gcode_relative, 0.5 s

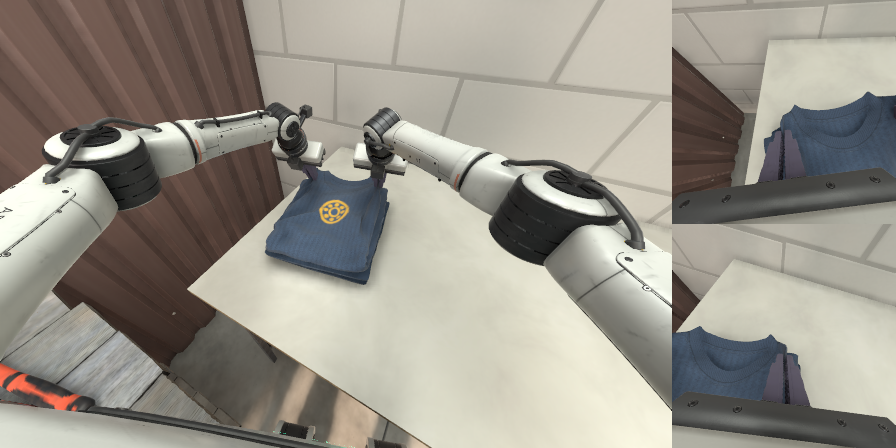R 736 -40 97, 52 -8 -85, -16 -99 0, 5. L 755 173 92, 52 -8 -85, -16 -99 0, 5. Base. Head 8 46. Camera 150 11 503, 69 10 -72, 14 -99 0

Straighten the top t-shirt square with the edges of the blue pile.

T1 G91 G1 X0.5 Y-0.2 Z-14.6 A-0.1 B1.8 C0.0 S4.2
T2 G91 G1 X0.7 Y-0.8 Z-14.6 A0.6 B1.8 C-0.4 S0.0
